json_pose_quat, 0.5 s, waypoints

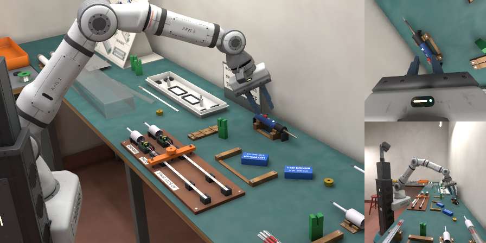R 159 -693 83, -6 -40 -92, 11 91 -40, 31. Base. Camera -1293 -430 761, 90 -1 -43, -5 -100 -8
{"arm": {"position": [0.159, -0.693, 0.083], "rotation": [0.016, -0.059, -0.977, 0.204], "gripper": 0.031}, "base": [0.000, 0.000, 0.000]}

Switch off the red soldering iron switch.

{"arm": {"position": [0.167, -0.692, 0.087], "rotation": [-0.111, -0.338, -0.919, 0.168], "gripper": 0.027}, "base": [-0.001, 0.000, 0.000]}
